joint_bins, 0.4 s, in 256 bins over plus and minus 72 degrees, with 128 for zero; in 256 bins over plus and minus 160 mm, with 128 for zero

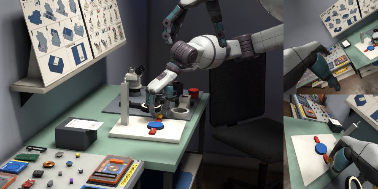R joints 89 35 -70 104 50 -64 28, 745 5 50, 0 0 -100, 79 61 0, 9, tips 20 37 153, 24 79 156, 9 55 88. L joints 95 87 -34 123 85 -86 35, 567 444 426, 0 0 -100, -100 0 0, 119, tips 22 14 152, 30 -130 154, 6 -130 154. Torso joints 411. Base. Camera 435 1716 662, 21 -93 -30, -98 -22 1

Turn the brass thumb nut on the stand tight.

128 128 128 128 128 128 128 28 119 127 128 136 129 128 128 128 128 128 128 128 128 128 128 128 255 128 128 128 128 128 128 128 128 128 128 128 128 128
